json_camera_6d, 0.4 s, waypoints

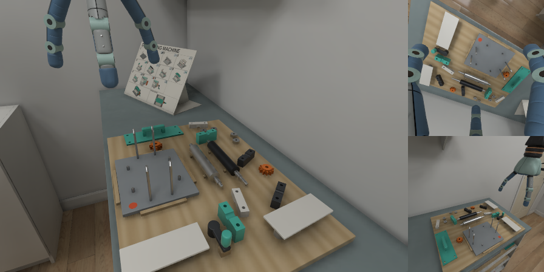R -136 -105 303, -3 87 49, -37 -47 80, 142, tips 0 -82 147, 71 41 147, -71 41 147. Base. Camera 1237, 3 -87 -49
{"arm": {"position": [-0.136, -0.105, 0.303], "rotation": [-0.928, 0.158, -0.338, -0.372, -0.466, 0.802], "gripper": 0.142, "thumb": [0.000, -0.082, 0.147], "index": [0.071, 0.041, 0.147], "middle": [-0.071, 0.041, 0.147]}, "base": [0.000, 0.000, 0.000]}

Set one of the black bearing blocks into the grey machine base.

{"arm": {"position": [-0.136, -0.106, 0.304], "rotation": [-0.928, 0.158, -0.338, -0.372, -0.463, 0.804], "gripper": 0.142, "thumb": [0.000, -0.082, 0.147], "index": [0.071, 0.041, 0.147], "middle": [-0.071, 0.041, 0.147]}, "base": [0.056, 0.059, 0.018]}
